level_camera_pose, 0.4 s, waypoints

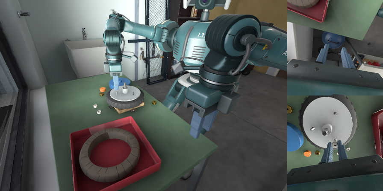R -117 304 584, 0 100 1, 25 1 -97, 16. L 146 239 251, 1 100 0, 82 -1 57, 36. Base. Camera 412, 2 52 86, 100 -3 0
R471576396500600501525501403016 L537560313501600500582499557036 B500500500

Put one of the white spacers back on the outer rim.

R471583396500600501525501403012
